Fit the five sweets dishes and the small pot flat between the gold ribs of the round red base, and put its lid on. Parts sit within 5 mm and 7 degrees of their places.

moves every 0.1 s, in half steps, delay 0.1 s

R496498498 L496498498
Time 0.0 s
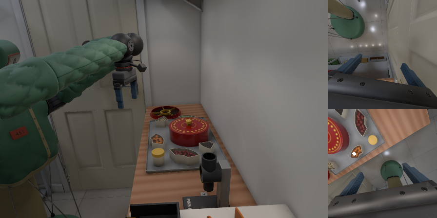C521 R461568447500600500471500404110e403531337 L369577624500600500529500596110e455516536

B502497498
B506489492
B512478485
L499492490 B518467477
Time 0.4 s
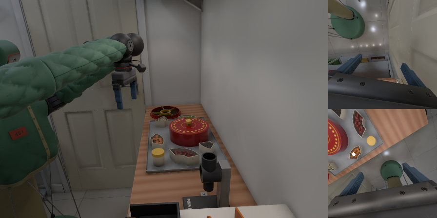C521 R461568443500600499470499405110e402531334 L371578621500600499530501595110e456516533

B523457470
R499498492 B527450464
B530444461
B531441459
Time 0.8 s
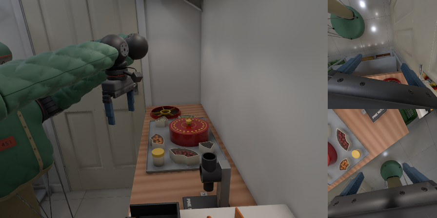C521 R461568407500600500461500408110e393532307 L388577592500600500539500592110e464516500

B532439457
B531441458
B529444460
B526450465
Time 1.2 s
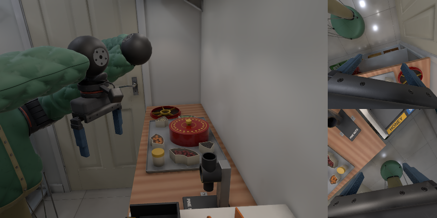C521 R457568362500600500451500413110e378531272 L406577555500600500549500587110e470516456

B522458470
B518468477
B512479485
hold
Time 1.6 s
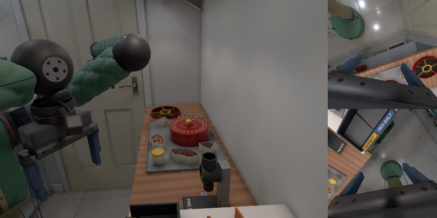C521 R450568332500600500444500417110e364531247 L415577529500600500556500583110e472516423

hold
hold
hold
hold
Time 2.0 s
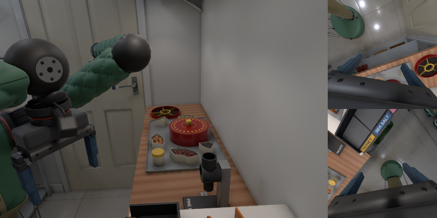C521 R450568332500600500444500417110e362531244 L416578528500600500556501583110e472516418

hold
hold
hold
hold
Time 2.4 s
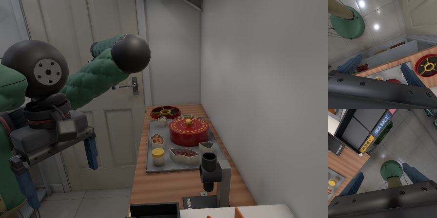C521 R450568330500600500443500418110e362531243 L416577527500600500556500583110e471516417

hold
hold
R496494496 L496494496
R496486498e508496501 L496484498e503500484
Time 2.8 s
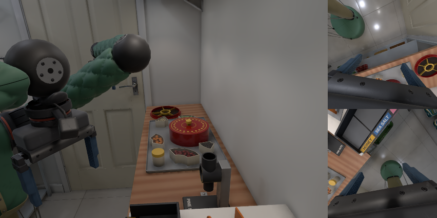C521 R450568331500600500444500417110e362531243 L416577528500600500556500583110e471516418

R496472500e508480501 L496470500e503486486
R496458500e508468503 L496458502e503472486
R496448500e508462503 L496450500e503470484
R496444500e508462503 L496444500e502468482
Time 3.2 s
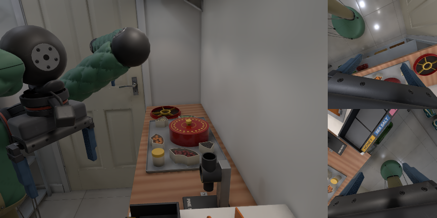C521 R450562331500600500444500417110e362526243 L416571528500600500556500583110e471511418

R498448500e508462503 L498446498e502468482
R498456498e508466501 L498454498e503470484
R498456498e508464501 L498456498e505470484
R496450498e508462501 L498452500e503466484
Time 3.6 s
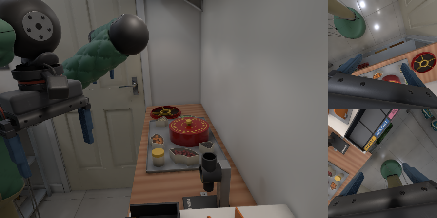C521 R450552331500600500444500417110e362517244 L416561527500600500556500583110e471502418

R496450500e508462503 L496452500e503468484
R496456500e508464501 L496456500e503470484
R496456500e508464501 L496454500e505470484
R496454500e508464501 L496452498e505468484
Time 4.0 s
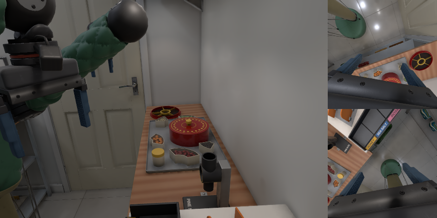C521 R450543331500600500444500417110e362508244 L416552528500600500556500583110e471493418

R498452498e508462501 L496452498e505468484
R498452498e508462501 L496452500e503466484
R496458500e508464501 L496458500e505470484
R496466500e508470501 L496466500e505474484
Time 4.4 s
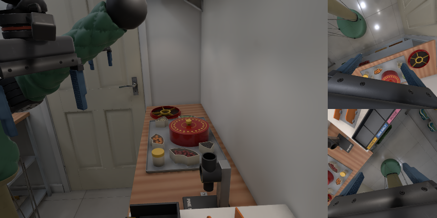C521 R450534331500600500444500417110e362499244 L416543528500600500556500583110e471484418

R496480500e508484501 L496480500e507490483
hold
hold
L498496498
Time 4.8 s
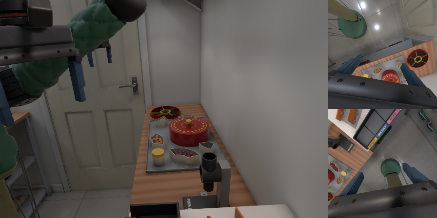C521 R450531331500600500444500417110e362493243 L416540528500600500556500583110e472478418

hold
L496496500500500500462
L504504504500506500500
L521518508500516500500
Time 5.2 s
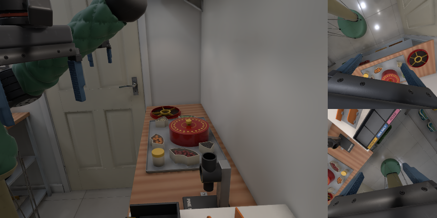C521 R450531331500600500444500417110e362493243 L416540528500600500557500582100e472479418

L550540516500534500500
L574560524500550500500
L591572528500560498500
L595576530500562498500
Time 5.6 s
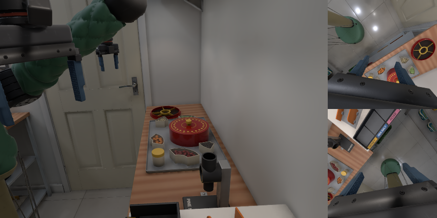C521 R450531331500600500444500417110e362493243 L427550531499600500576501565072e472479417

L595578530500564498500
L595576530502564498500e506508505
L595574528502564498500e507508511
L595576530500564498500
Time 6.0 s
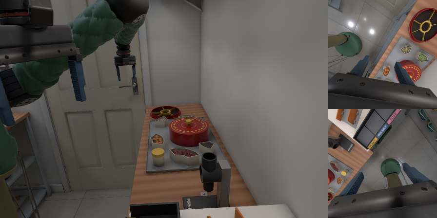C521 R451531331500600500444500417110e362493243 L448566538499600500597501525072e472479420

R496498498 L595576530500564498500
L595576530500564498500
L597576530502564498500
L597576530502564498500
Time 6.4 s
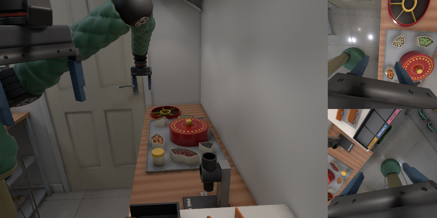C521 R450531331500600500444500417110e362493243 L468583544499600500598501480072e475481427

L593578530502562498500
L585580529500558498500
L566584522500546498500
L537586513500528498500
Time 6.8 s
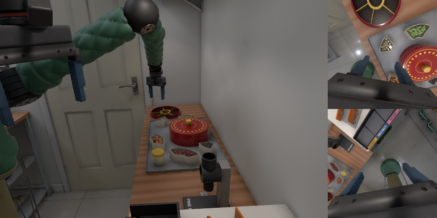C521 R450531331500600500444500417110e362493243 L487600549499600500581500442072e479487437

L514586505
L502582502
L498566500
L496546500
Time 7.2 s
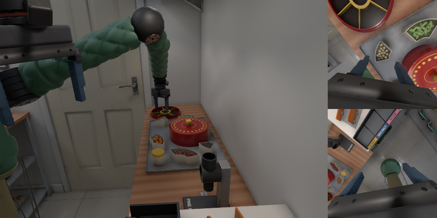C521 R450531331500600500444500417110e361493243 L490617551500600500577500436072e483495444

L496524500
hold
hold
hold
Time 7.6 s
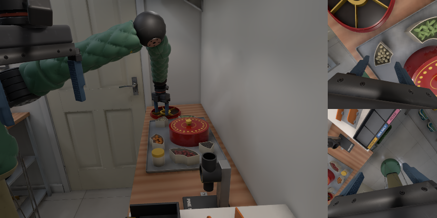C521 R450531331500600500444500417110e361493243 L490623551500600500577500436072e484499446

hold
hold
hold
L496494498
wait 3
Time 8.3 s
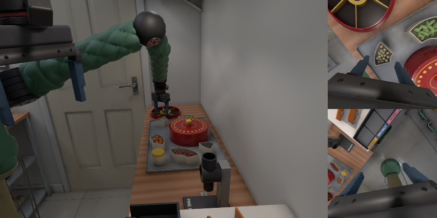C521 R450531331500600500444500417110e361493243 L490622550500600500577500436072e484498446

L498506500500502500500
L500518500
L500536500
L500550500
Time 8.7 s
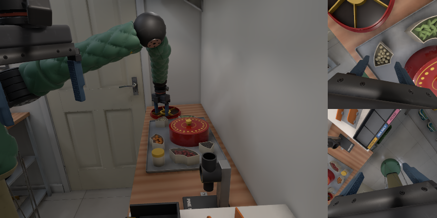C521 R450531331500600500444500417110e361493243 L490625551500600500576500435072e484499446

L498552498
L496542500e509530511
L498526498e506522505
L498514500e504516504
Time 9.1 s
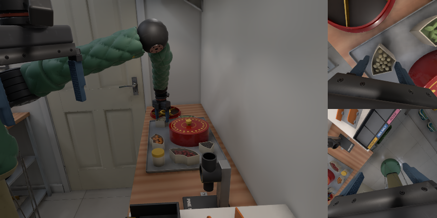C521 R451531331500600500444500417110e361493243 L490635551500600500576500435072e486504450

L498504498
hold
hold
hold
L496496500500500500477
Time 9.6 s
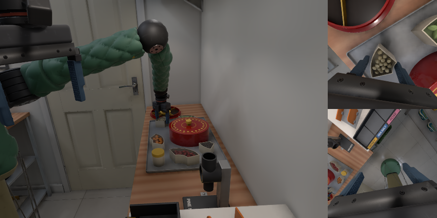C521 R450531331500600500444500417110e361493243 L490637550500600500576500435072e486505451

hold
L496496500
hold
L498488500
L498472502
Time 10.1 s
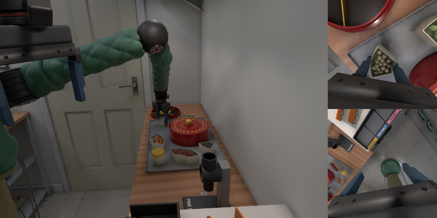C521 R450531331500600500444500417110e361493243 L490637550500600500576500435058e486505451

L499446514500506500500
L503420534500518500500
L507412564500532500500
L510426591500546500500
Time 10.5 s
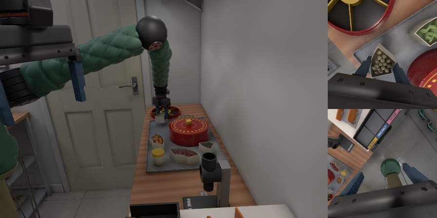C521 R450531331500600500444500417110e361493243 L491628554500600500573500431058e484501451

L511456609500554500500
L514480615500556498500
L514492617502558498500
L514494613502558498500
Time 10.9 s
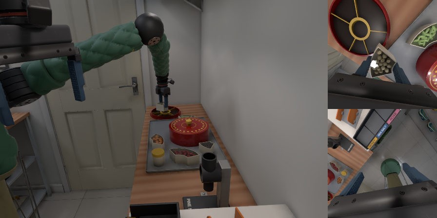C521 R450531331500600500444500417110e362493243 L494618574499600499544500410058e482499467

L514496613502558498500
L514502611500556498500
L513520609500554498500
L513542605502552500500
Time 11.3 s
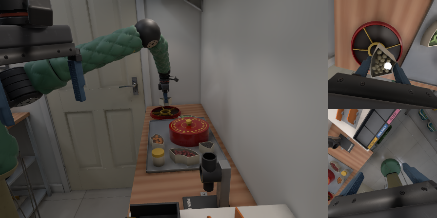C521 R450531331500600500444500417110e361494243 L497619598500600500504500400058e478503489

L510550590502544500500
L507542558502530498500
L502522528502516498500
hold
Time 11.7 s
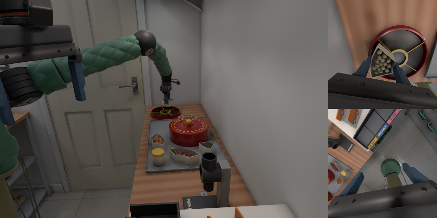C521 R451531332500600500444500417110e361494243 L500628616499600500474500404058e472513507

L498494498
hold
L498498500
hold
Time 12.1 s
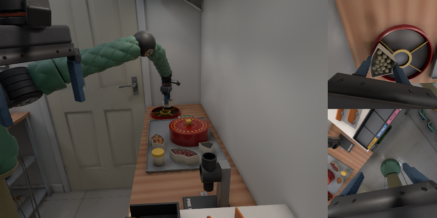C521 R450531331500600500444500417110e361494242 L500629617500600501471501404058e472514508

hold
L498498500
hold
hold
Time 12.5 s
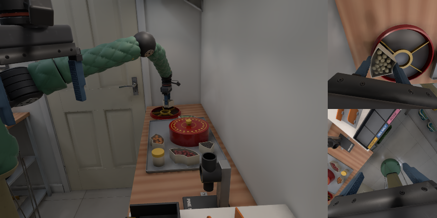C521 R451531332500600500444500417110e361494243 L500630617500600500471500404058e472515509

hold
hold
L496512498
L496524496
